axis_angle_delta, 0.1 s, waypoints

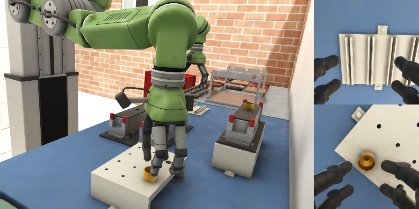R 610 -277 96, 0 0 -100, -71 70 0, 37, tips 18 -26 146, 18 27 146, -18 26 147, -18 -26 146. L 412 382 138, 0 1 -100, -100 -1 0, 72, tips 19 44 147, 18 -44 146, -18 -44 147, -18 44 147. Base. Camera 793 -649 325, -46 85 -27, 87 49 8

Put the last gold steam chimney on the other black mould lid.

right position: 0.1 0.1 -1.6; rotation: -0.68 0.45 0.58 0.3; gripper: 2.0; thumb: 0.0 0.6 0.0; index: 0.0 -0.8 0.0; middle: 0.0 -0.8 0.0; ring: 0.0 0.8 0.0
left position: 0.1 0.1 0.0; rotation: -0.60 -0.02 0.80 0.8; gripper: 7.2; thumb: 0.0 -0.1 0.0; index: 0.0 -0.1 0.0; middle: 0.0 -0.1 0.0; ring: 0.0 0.0 0.0
base: 0.0 0.0 0.0
